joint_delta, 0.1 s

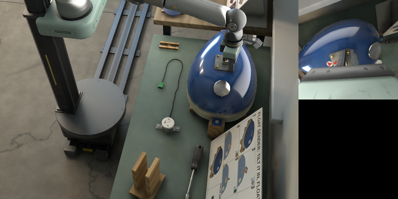R joints 28 71 34 32 -33 77 1, 749 -244 226, 9 -3 -100, -20 -98 1, 14. Torso joints 583. Camera 680 -1315 1399, -14 59 -80, 98 19 -4

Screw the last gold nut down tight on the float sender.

R506498516511482496302500
